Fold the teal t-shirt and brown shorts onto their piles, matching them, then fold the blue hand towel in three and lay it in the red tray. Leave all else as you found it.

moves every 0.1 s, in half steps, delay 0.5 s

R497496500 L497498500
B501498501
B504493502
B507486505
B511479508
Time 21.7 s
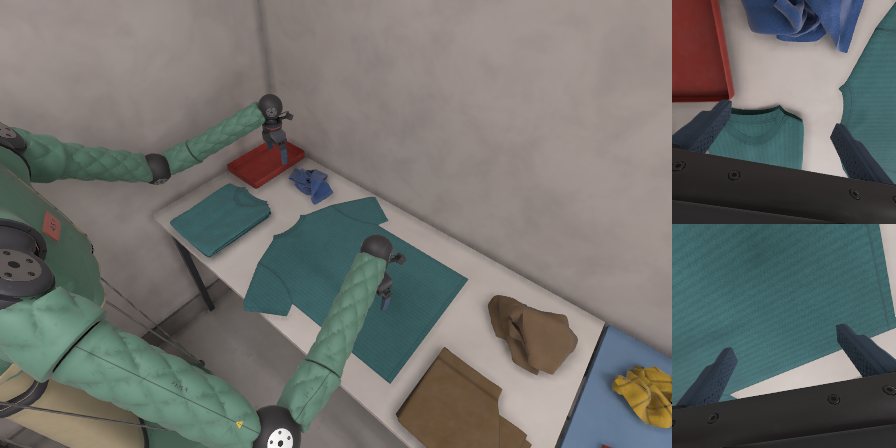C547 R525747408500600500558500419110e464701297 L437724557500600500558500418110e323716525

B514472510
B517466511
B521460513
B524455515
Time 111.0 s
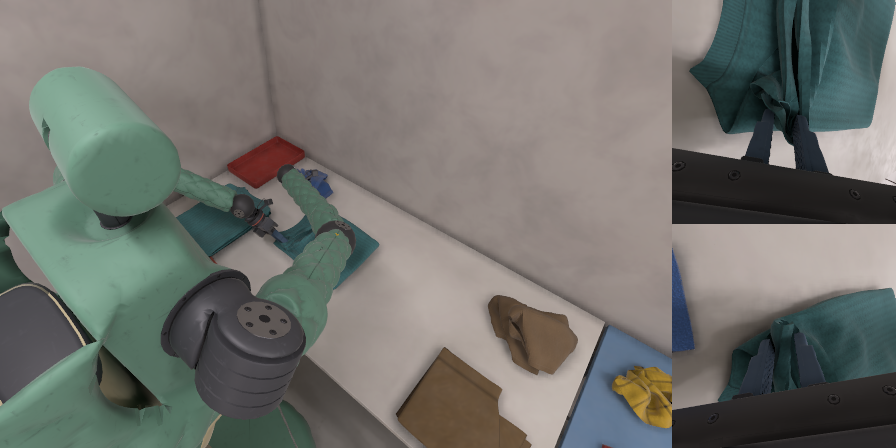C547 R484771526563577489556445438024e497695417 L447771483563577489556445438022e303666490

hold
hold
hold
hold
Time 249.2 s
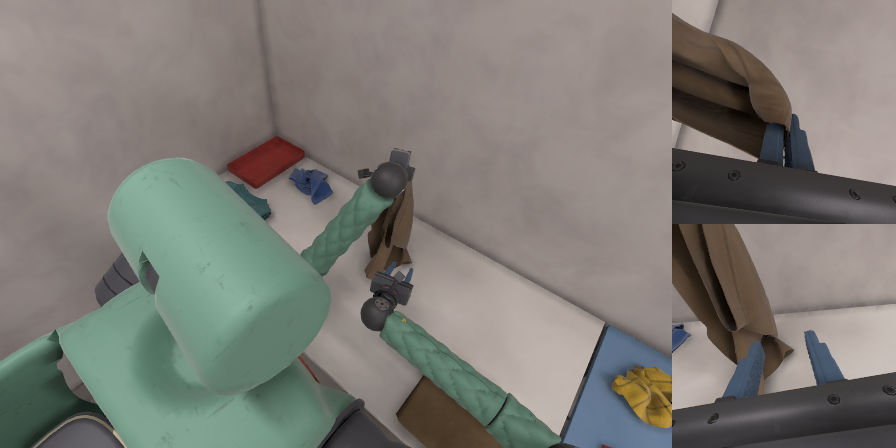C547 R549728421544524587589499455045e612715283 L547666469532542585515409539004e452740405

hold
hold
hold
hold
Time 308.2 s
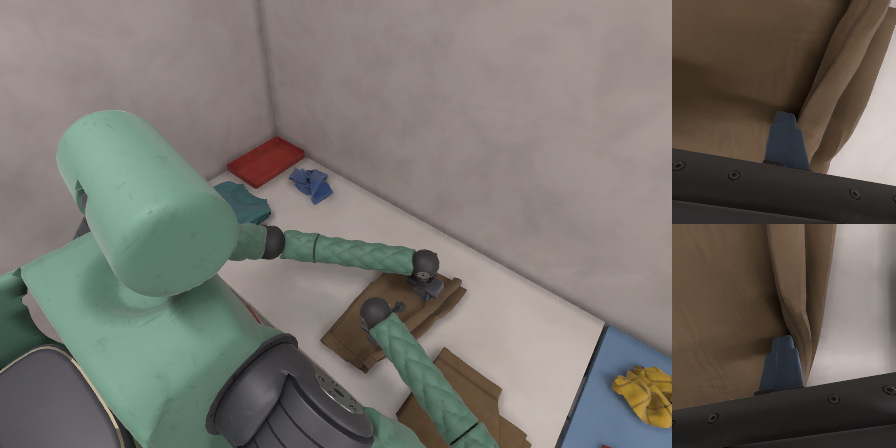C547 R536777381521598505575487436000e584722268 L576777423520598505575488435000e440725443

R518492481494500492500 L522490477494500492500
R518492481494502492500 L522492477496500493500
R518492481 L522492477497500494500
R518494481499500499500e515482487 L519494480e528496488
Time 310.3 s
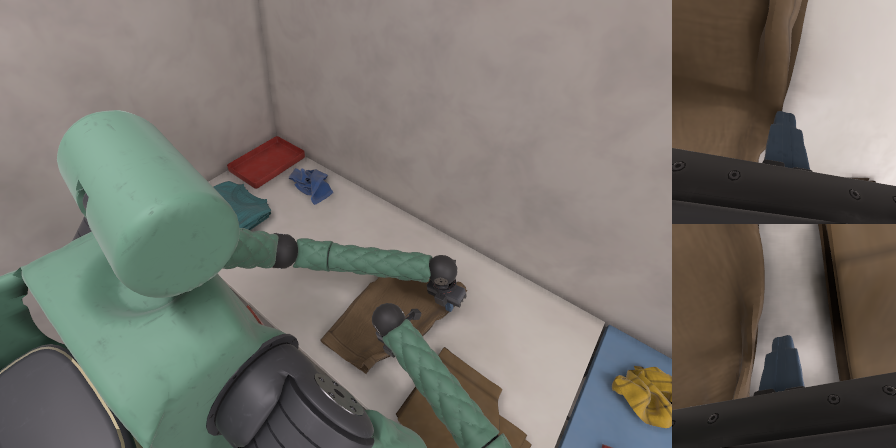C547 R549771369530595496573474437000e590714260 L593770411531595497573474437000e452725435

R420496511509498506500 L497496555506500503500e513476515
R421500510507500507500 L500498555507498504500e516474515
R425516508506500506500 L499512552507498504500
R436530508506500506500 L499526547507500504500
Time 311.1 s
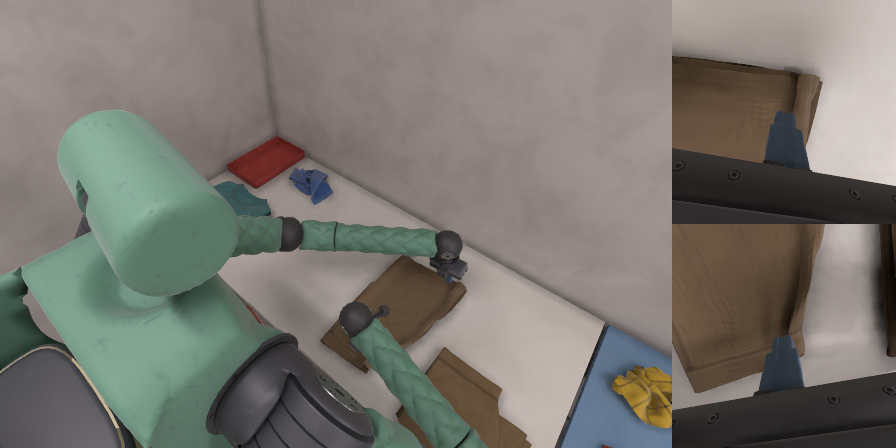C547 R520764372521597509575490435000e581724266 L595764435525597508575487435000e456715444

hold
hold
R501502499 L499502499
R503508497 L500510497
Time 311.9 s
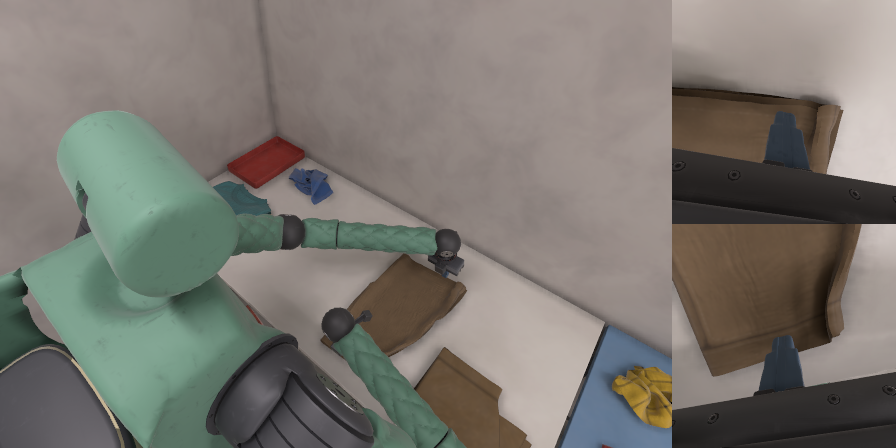C547 R509771373518598512576494435000e574731268 L595771443522597513575491435000e457714444

R517506483499500496500 L518504481497500500500
R517502483499500496500 L519500480497500497500
R517500483497500497500 L519496480
R518498484497500497500 L521496478497500497500
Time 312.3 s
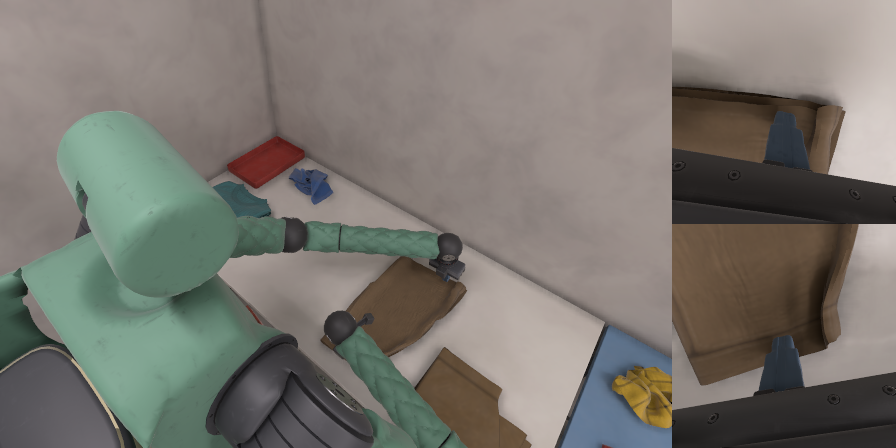C547 R511774372519598511575493435000e576730266 L597775442520597511575492435000e459715442

R518498484496500496500 L522494480496500496500
R517498483494500494500 L521494481496500493500e525492485
R517498483496500493500 L521494478496502493500
R520498483496500493500 L521492478496500493500
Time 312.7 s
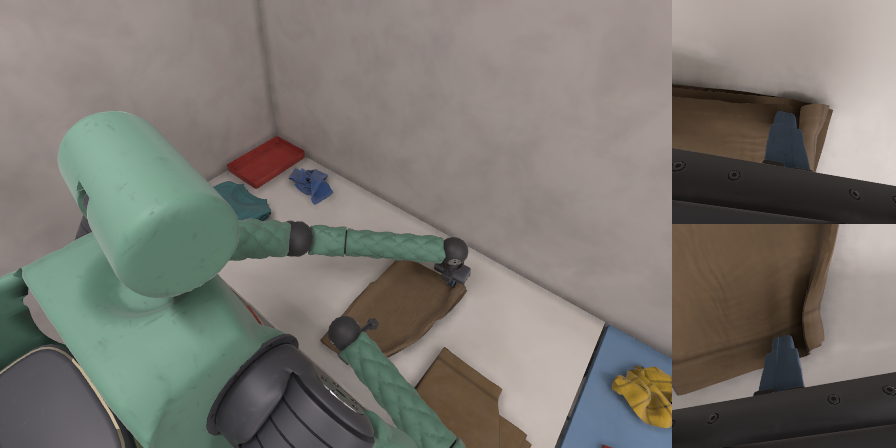C547 R515776368521597509575490435000e577728263 L601777438521597510576490435000e463715438

R518498481496500496500 L521494478494500494500
R518498481496500496500e518482490 L521496478
R519498480 L521496478497500497500
R520498483499500496500 L519496480499500496500
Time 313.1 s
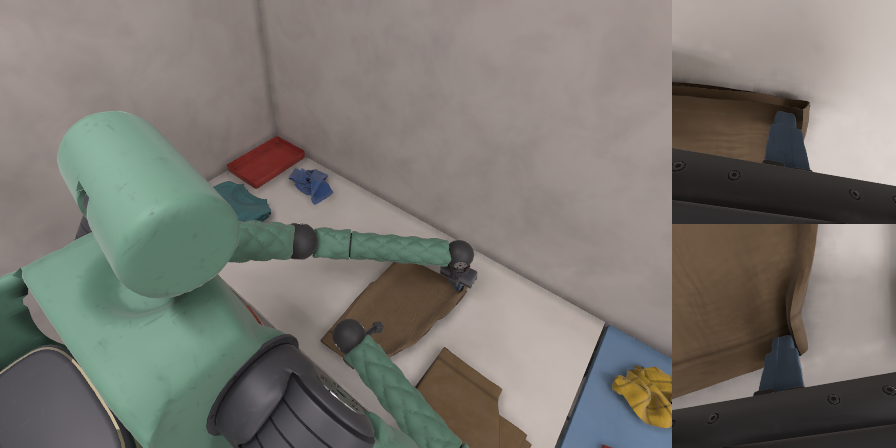C547 R520776365524597506575485435000e579726260 L607777434524597507575486435000e467715435

R514498486 L514496486
R507498490499500499500 L510496490499500499500
R501496496 L503496494
hold
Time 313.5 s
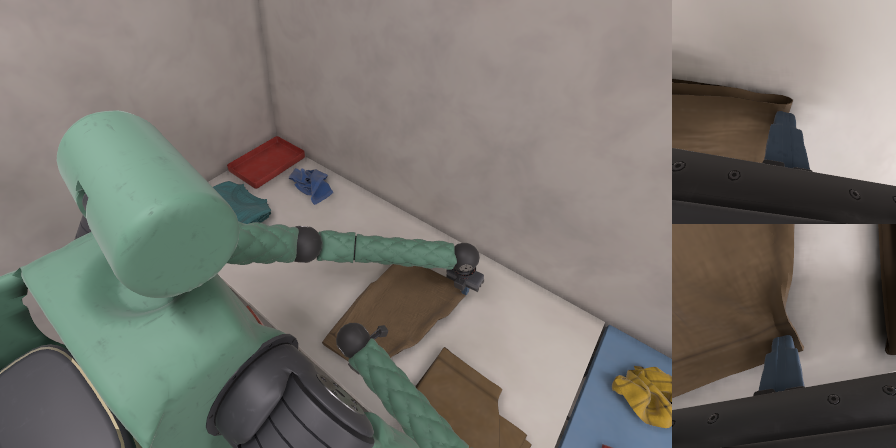C547 R525776361527596503574481436000e581723257 L612776429527596503574482436000e470715432

L497496500
hold
R499496499 L499492499
R501484496500494500500 L496474496501506499500
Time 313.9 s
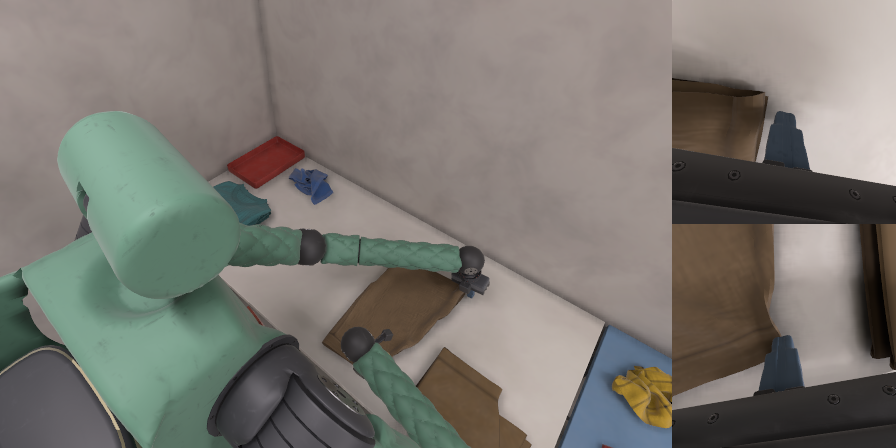C547 R528776358529596502574479436000e583720254 L616776426528596502574480436000e473714429

R501470493500486500500 L490452493503512500500
R503460491499478499500 L481436485506520500500
R501458493499470499510 L471432478507526501510e492480531
R499466499499466501508 L452442478509530503508
R496476501499466501506 L433454480509532503509
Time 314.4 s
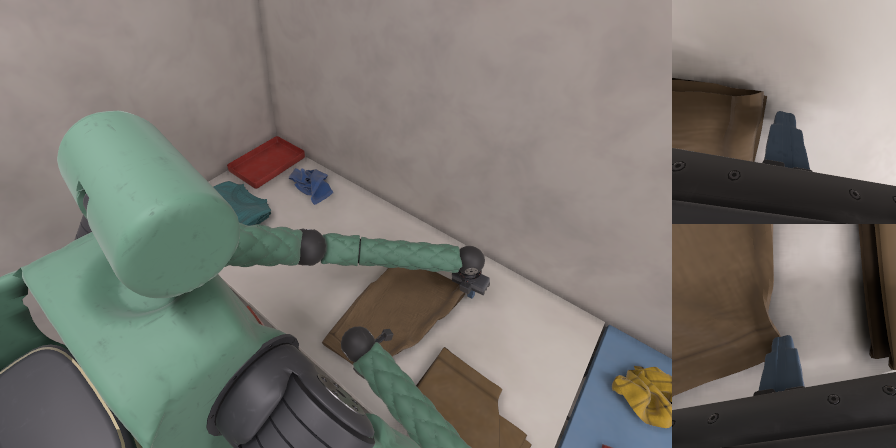C547 R528776358529596502574479436000e583720254 L616776426528596502574480436000e473714429

R494482503499468499500e526470505 L415466484507530501500
R490486504499470499503 L408472489507528501504
R493486504499472501500 L402476492507526501500
R494490503499474501500 L402478492506524503503
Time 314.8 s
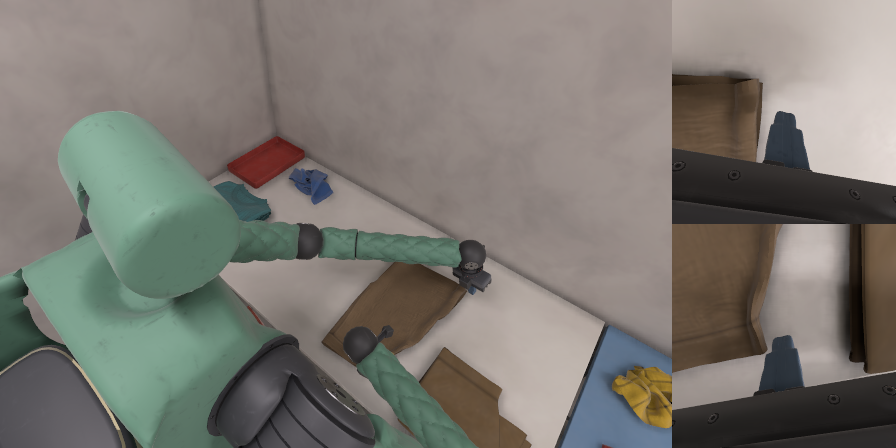C547 R529769356528596507583479449004e588715253 L612764423529596502564482425000e470712435

R494492503500476500500 L401482490506524503500
R492492503500476500505 L404486490504522501503e431494539
R492492503499476501500 L401488490504522501500
R492494506499476501503 L401490490506524503503
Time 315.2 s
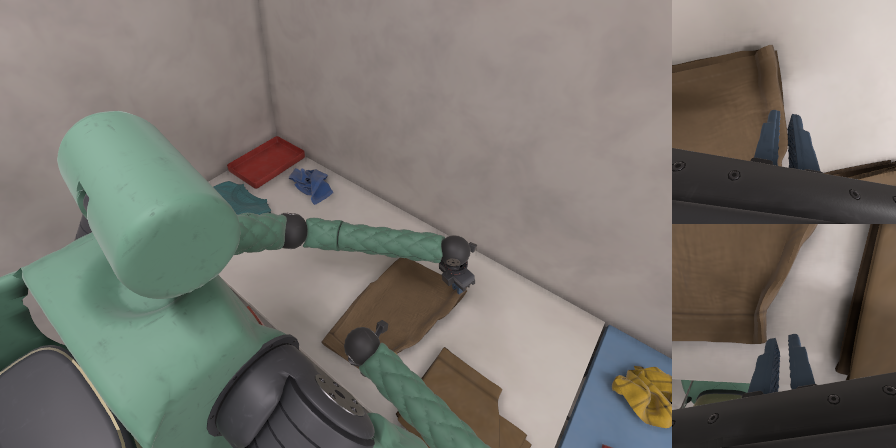C547 R528765357526596512593479471012e592709253 L596757419528596502546488412011e457713446

R492494506499474499500 L401492488506524503500
R493494504499474499503 L402492483506524503503
R493496504500472500500 L405496478506526503500
R490498504500470500504 L406498470507526501504
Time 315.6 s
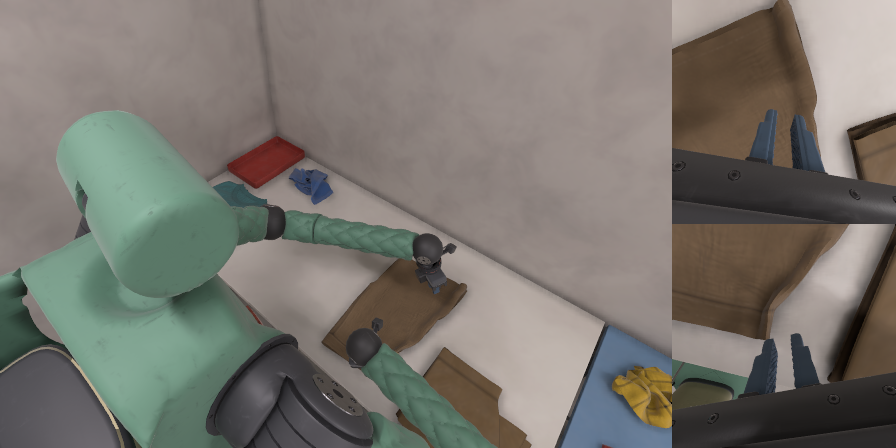C547 R527763358522596517597479490017e595706253 L575753417528596502530493405017e440713455

R490498504499468501500 L407502466507528501500
R490498504499466501504e520476511 L407506463509532503503e447484521
R490500507500464500500 L409508462509532503500
R490500507500464500503 L412512459509532503504
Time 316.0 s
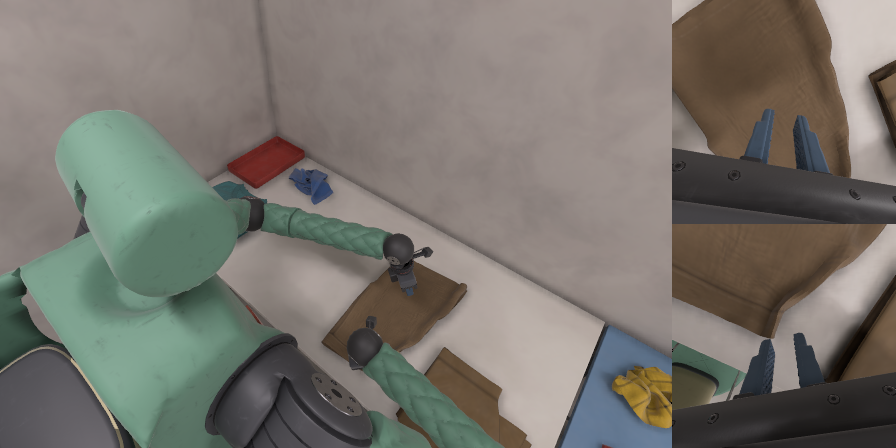C547 R526762359519596519597479509023e597703254 L553751415527596501512498401023e423711462

R489500506497466500500 L412518456509532503500
R489500506497468500503 L414520453507530501503
R489502509499468501500 L417522453506530503500
R489504509499466501504 L419526452507530504504e463494503
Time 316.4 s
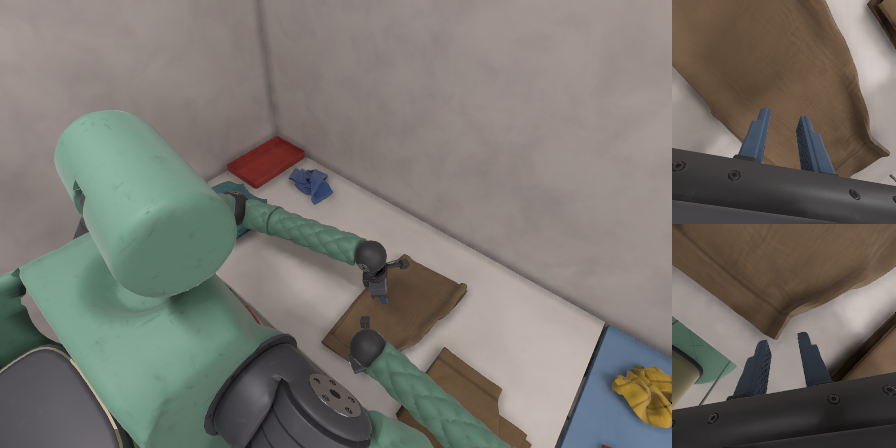C547 R524762360513597523592480532031e600699254 L534752408527596501490504401030e409709467

R490504507500466500500 L420530450509530503500e466496501
R489504506500470500500 L424530452507528501500e467500499
R492504506500476500500 L439524460506522500500
R493502504500484500500 L460516472504514501500
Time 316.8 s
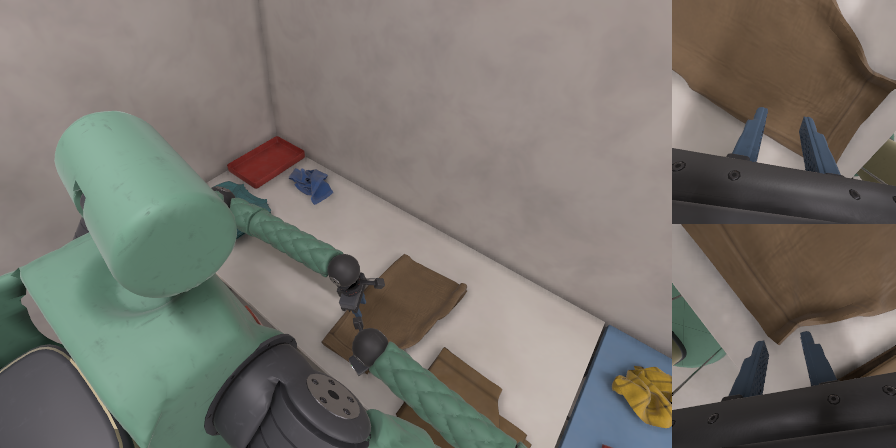C547 R522763362507597524581480556037e602696256 L515755398526597502467510406037e397708469

L479508485501508501500
R497498500500498500500
hold
hold
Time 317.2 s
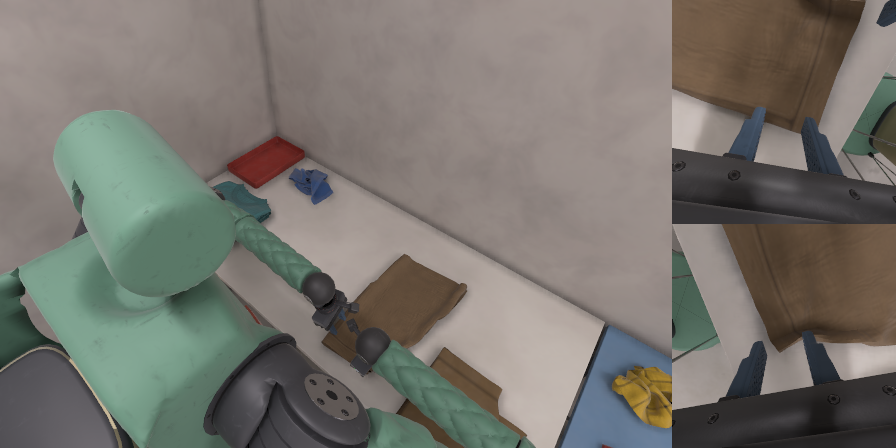C547 R521764363500597525565481574041e604693259 L498762388524597502447515417041e389708468

hold
hold
R496504501 L496506499
R493514504 L496514499
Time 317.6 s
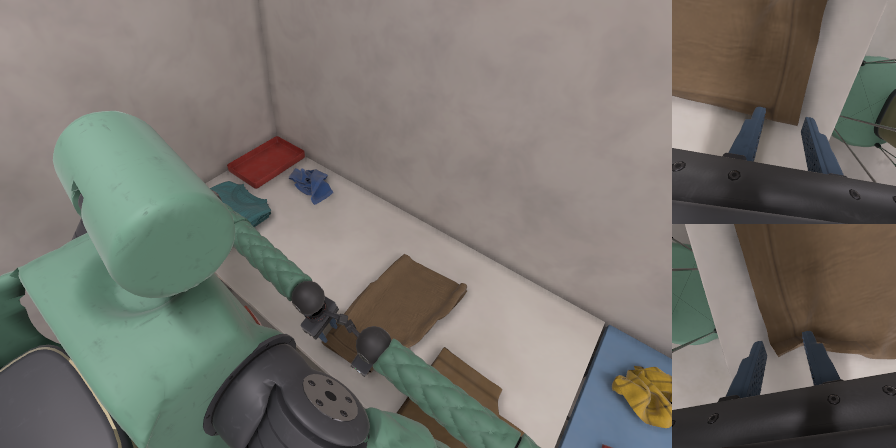C547 R520765364498597525559481579041e605692259 L493764384524597502441516421041e387709468

R490522507499498499500 L497522497
R489526509 L499526499500498500500
R490530507500498500500 L499530499
R493532504 L499532499
R497532503 L497532497
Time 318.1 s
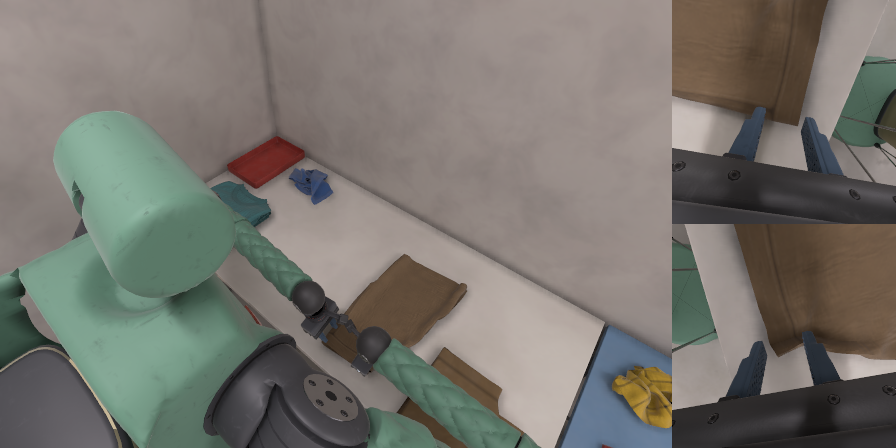C547 R520765364498597525559481579041e605692260 L493765384524597501441516421041e387709468

R497530503e497506511 L496532499500498500500
R499522501 L497522500
R499514499 L499514501
R499506499 L499508499
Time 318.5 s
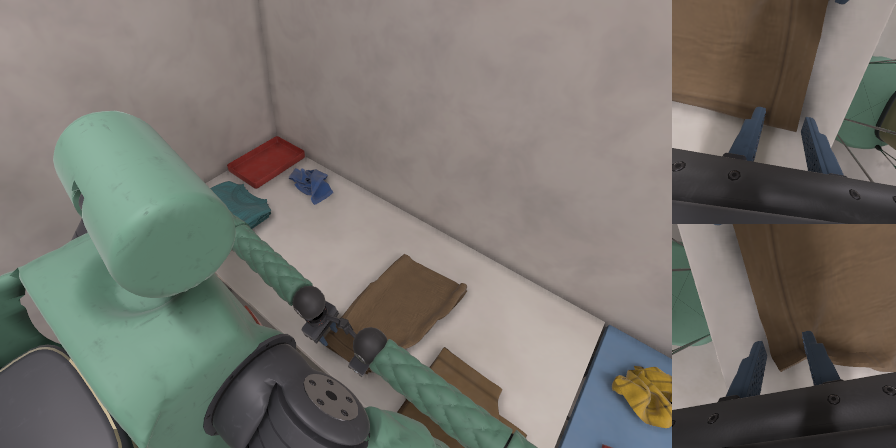C547 R518771366498597524558482579041e603696262 L493771384524597502442516420041e386711466

L499502499
R497500500
hold
hold
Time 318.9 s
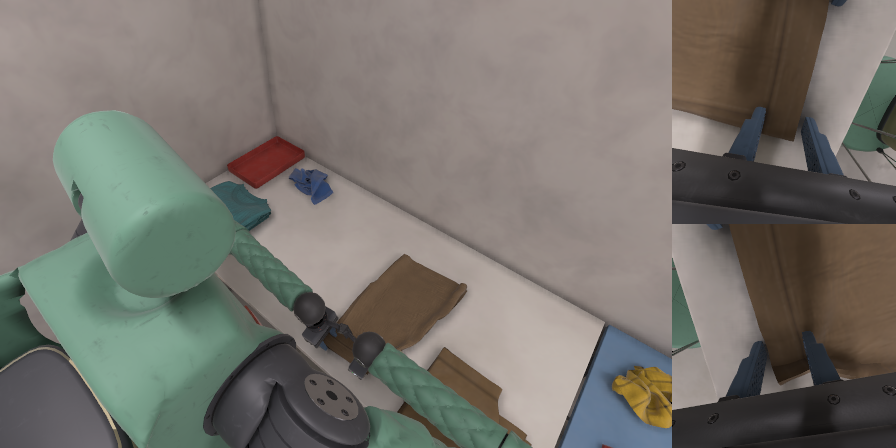C547 R518778367498597524558481580041e602698263 L492778384524597502442516420041e385713464

hold
R499500501500500500496 L499498501499500499496
R500500503500500500490 L500498503499500499491
R501500504 L500498503500500500500
R500498506501500499496 L500500503500500500494
R501498504 L500500503
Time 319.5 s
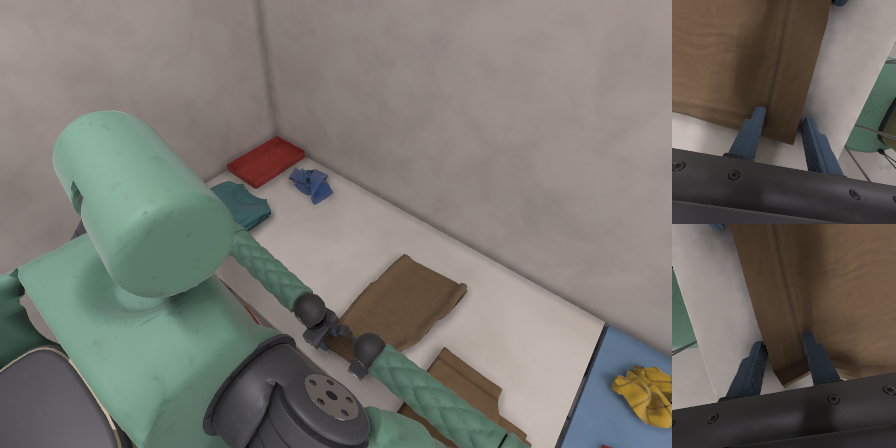C547 R518779366498597524558482580041e602698263 L493779384524597502442516420041e385713464

R501498504500500500494 L500498503500500500495
L500498503
R500498503500500500495 L500500503500500500494
R501498504 L500498503
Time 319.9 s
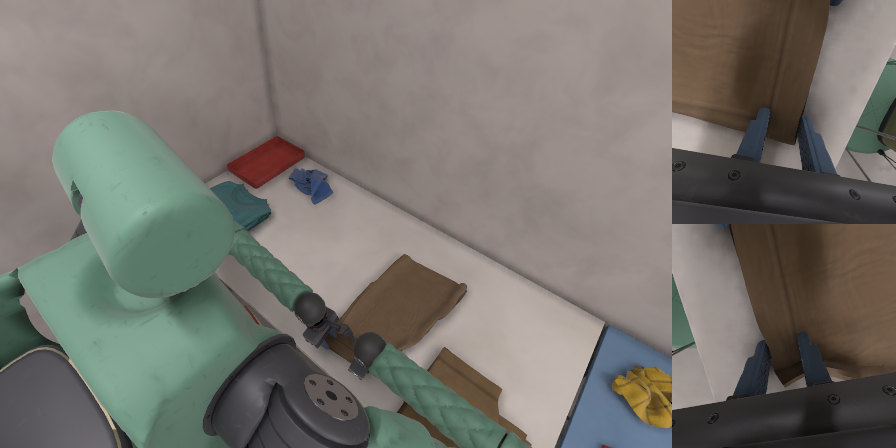C547 R518779367498597524558482580031e602698263 L493779384524597502442516420032e384713464

R503498506501500499492 L501498504500500500492
R504498507501500499492 L503500508500500500492
R504500507500500500494 L503500508
R503500506500500500494 L502500507
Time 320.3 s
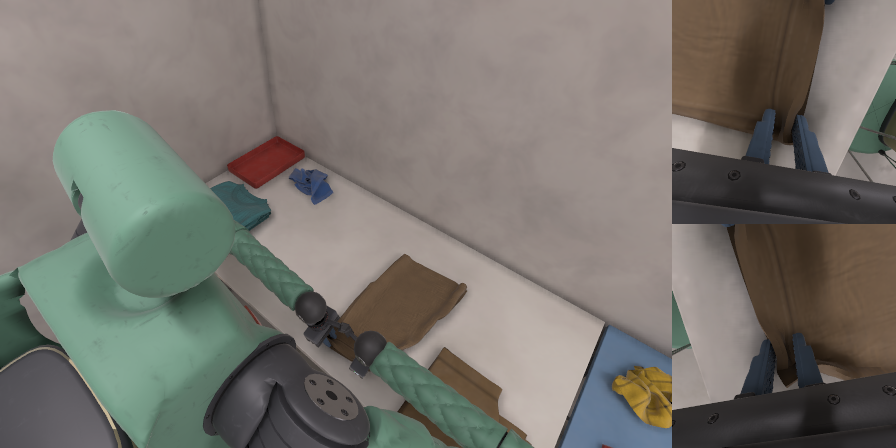C547 R519779368498597524558482580021e602698264 L494779385524597501442516420021e385713464

R500500503500500500495
R499500501500500500495
R499500499500500500495
hold
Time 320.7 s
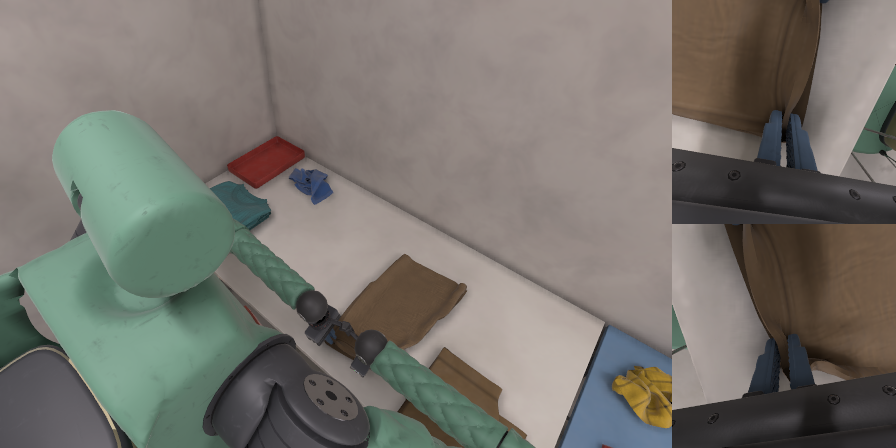C547 R520779369498597524558481580011e602698264 L494779386524597502442516420007e385712465

hold
R500488500499500499500 L499488501
R500474500 L499474501
R500458503 L500458503e513482515
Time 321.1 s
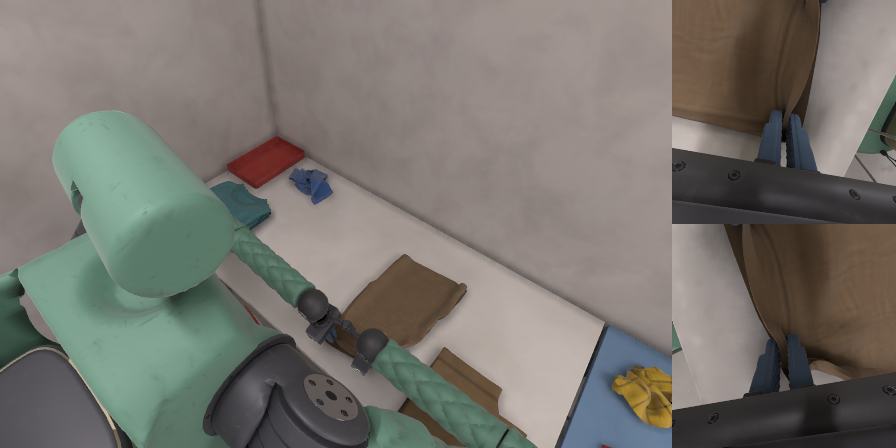C547 R520779370498597524558481580010e602698265 L495779387524597501442516420007e385712465

R501446504 L501446504500500500495
R503442506501500499500 L503444506501500499500
R504442507 L504442507
R503444508501500499500 L504444507501500499500
R504444510503500497500 L504444510504500499500
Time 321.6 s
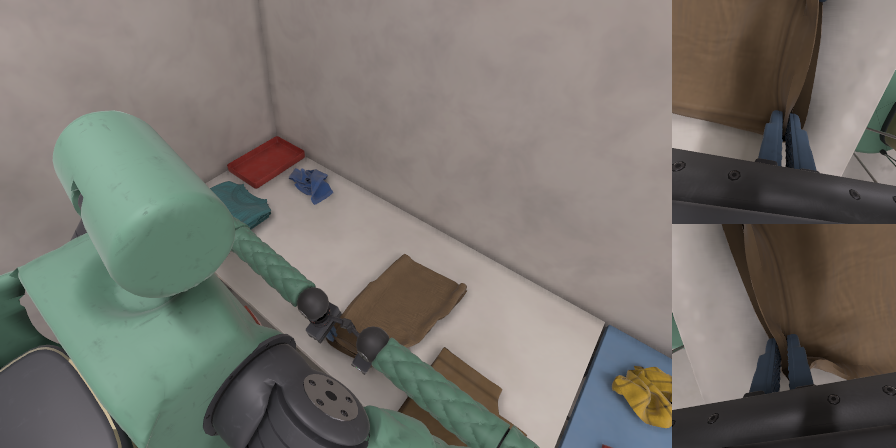C547 R521776370498597524557481580010e603697265 L495776387524597501442516420005e385711465

R506442511 L506442511
R506448511501500499500e514474517 L506448511501500499500
R504458510 L504458510
R503470508501500499500 L503468506501500499500
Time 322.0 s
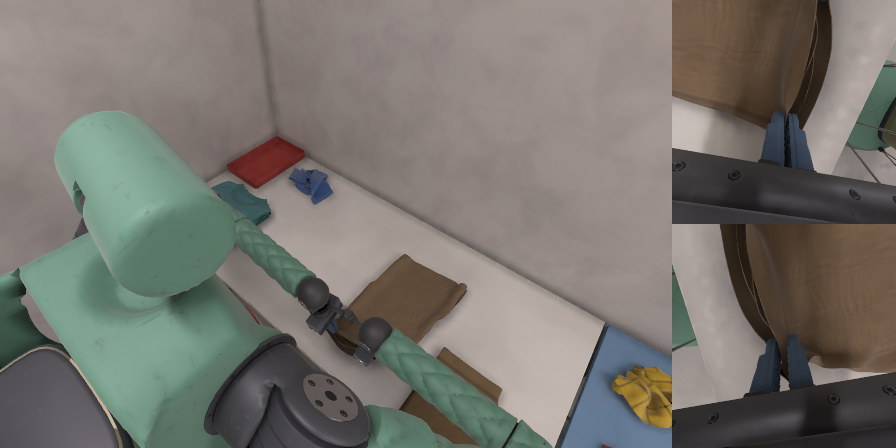C547 R522765371498597525557481580010e605693266 L496765388525597502442517420003e387707469

R500484503 L500482503
hold
R499496499
hold
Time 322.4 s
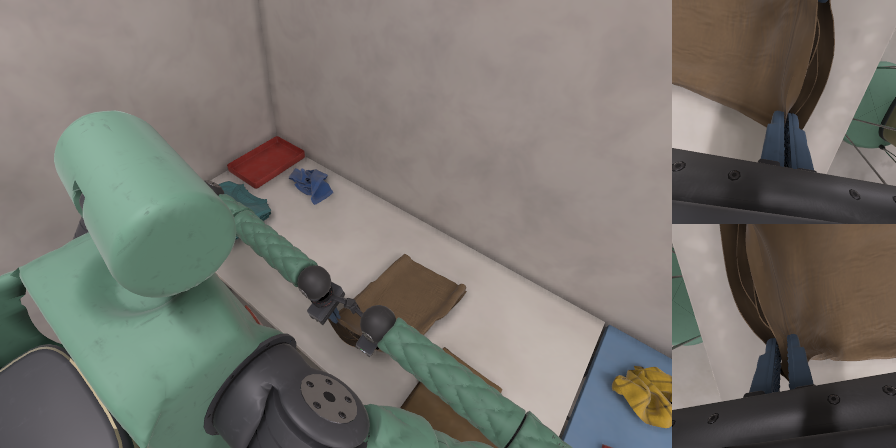C547 R523753374500596526557479579010e608688268 L498753391526597504442519420003e390703472

hold
hold
L500500500
hold
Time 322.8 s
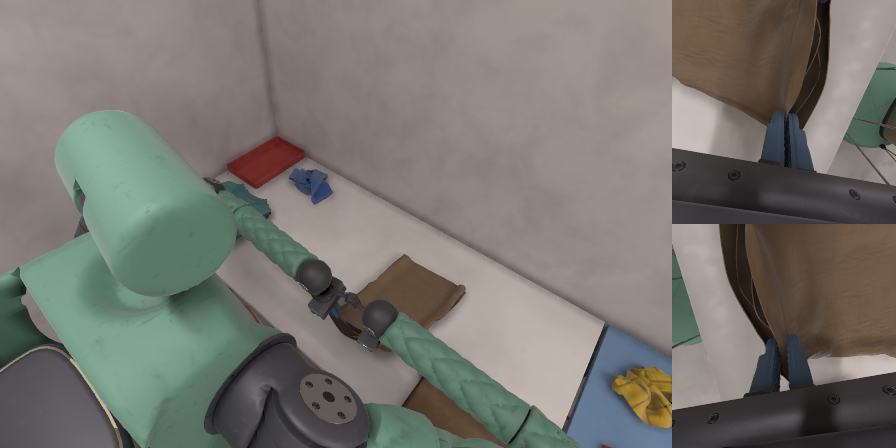C547 R524749375500596527557478579010e609687268 L499749392526596504443519420003e391702473

hold
hold
hold
hold
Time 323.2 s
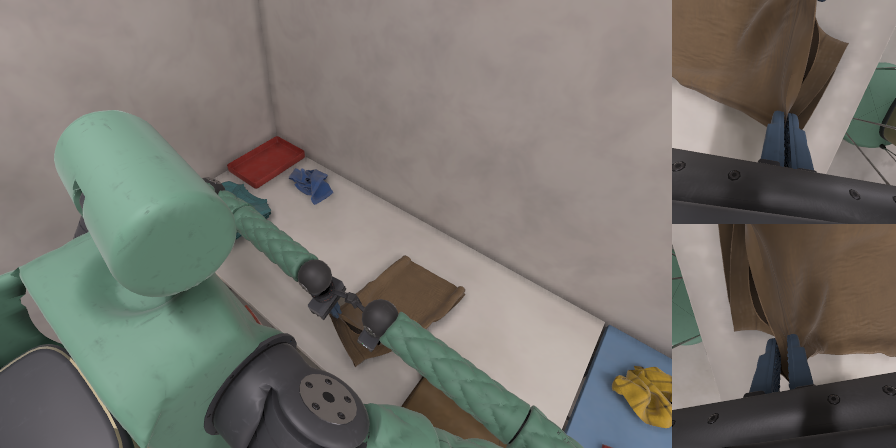C547 R524749375500596527557478579010e609687268 L499749392526596504443519420003e391702473

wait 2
R496510499 L496510496
R494524494499500501500 L494524494e499502499
R491538492 L491536492499500501500
R490546487499500501500 L490544487
R487550485 L487550485499500501500
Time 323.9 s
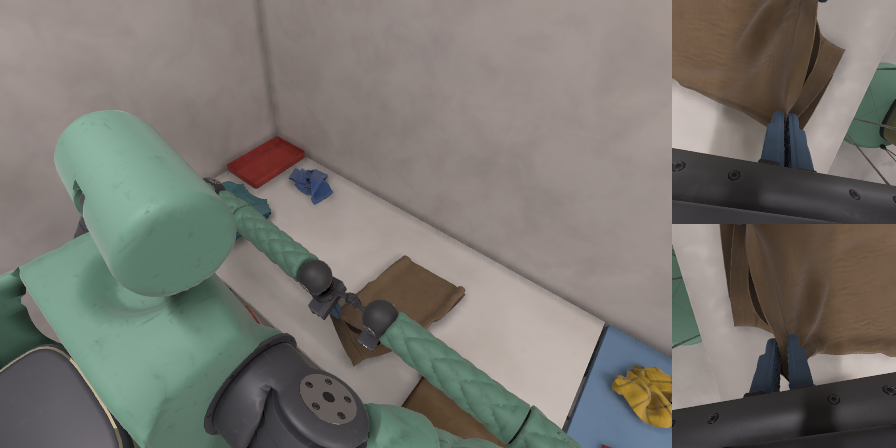C547 R524749375500596527557478579010e609687268 L499749392526596504443519420003e391702473

R487548485499500501500 L488550486499500501500
R487550485 L486550486
R487548485 L484548485
R486548483503502497500 L484546485503502497500
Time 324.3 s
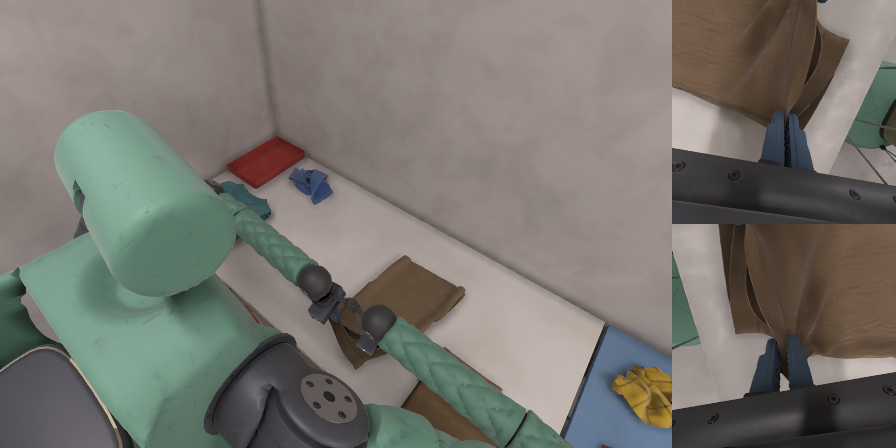C547 R523756374499597526557479579010e608689267 L498756391526597504442518420003e390703472

R487544482506502494500e487520490 L486544483506502494500
R488532483506502494500e490514493 L487534487507502493500
R491522489504502496500 L490524490507502496500
R494510494 L496510496
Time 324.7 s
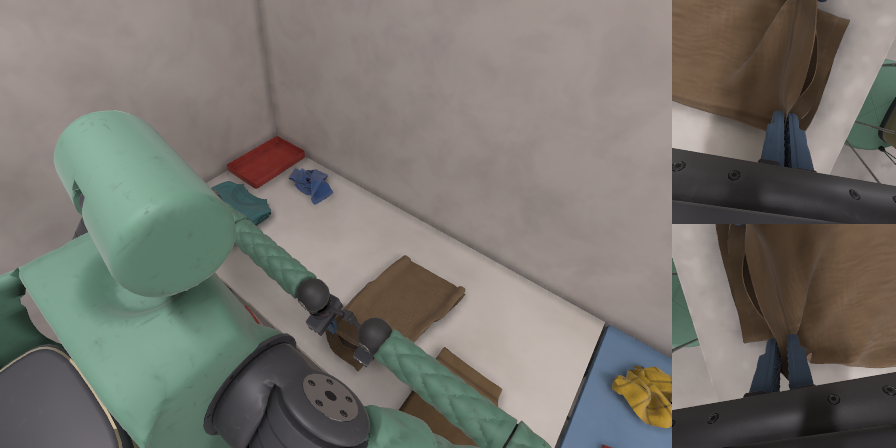C547 R521767370498597525557480580010e605693265 L496767388525597503442517420003e387708468

R499502499
hold
hold
L496498499
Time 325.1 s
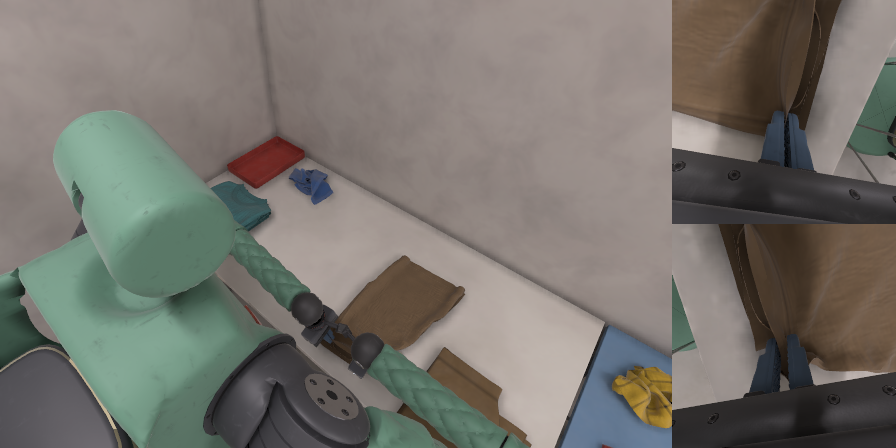C547 R519776367502596528558476578010e602698262 L493776385528596506442522422003e384713464

hold
R491494497501502499500 L490496496501500499500
R483492495504502499500 L483494492503502497500
R476492488504502499500 L477492486503502497500
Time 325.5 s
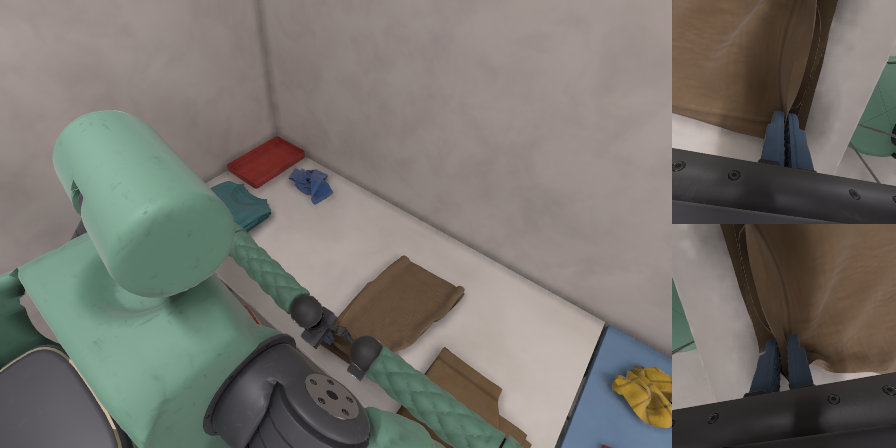C547 R519777367502596529558475578010e601699262 L493777384528596507442523422003e384713464

R470492482504502496500 L473492482506502497500
R471494478504502496500 L474494478507502496500e497502497
R474496475506504497500 L477496475507504496500e500504497
R477498472506504497500 L478498476506504497500
R477500472506502497500 L478500476506502497500
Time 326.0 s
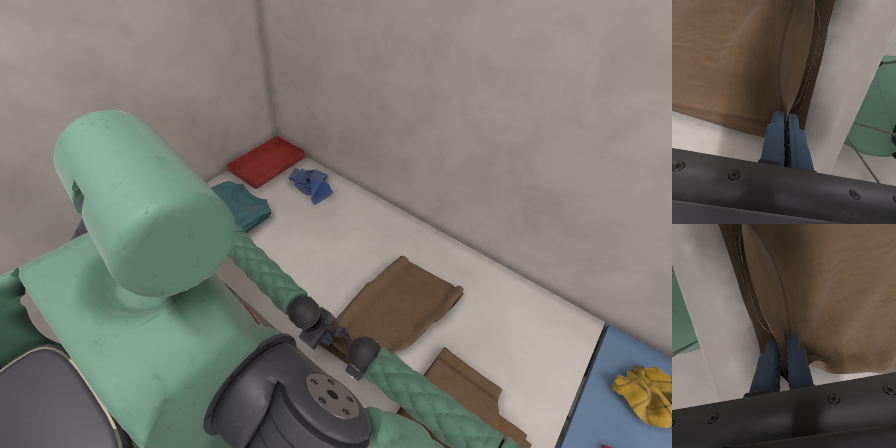C547 R517777366503595530558474577010e601700261 L491777383529595508441524423003e383713464

R477500472506502497500 L478500476506502497500
R476500474506504497500 L478500476506504497500
R476502474504504496500 L480502478507504496500
R477504475503502497500 L481504479
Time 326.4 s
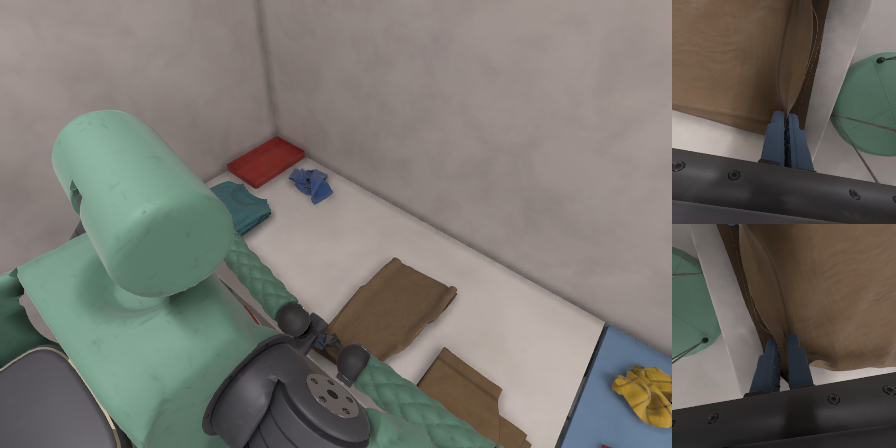C547 R511776362506594533559470575010e598703259 L486776379532594511440529425003e381715462

R483504478503502497500e496504493 L484502485503502497500
R488502483e499502496 L488502489503502497500
R493500493e501500499
Re501500501
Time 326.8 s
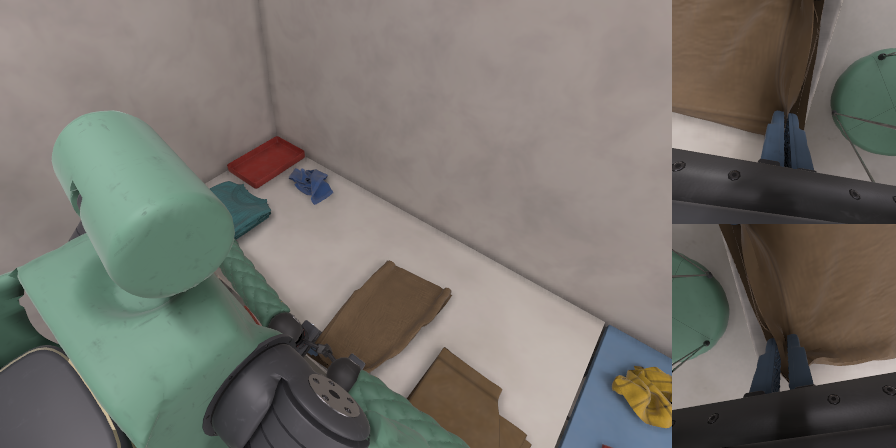C547 R507776356509592537560466572010e595706254 L482776374534593514439533428003e380718460

hold
hold
R496498496501500499500 L494498497503500497500
R493498493506500497500 L494498494504500496500
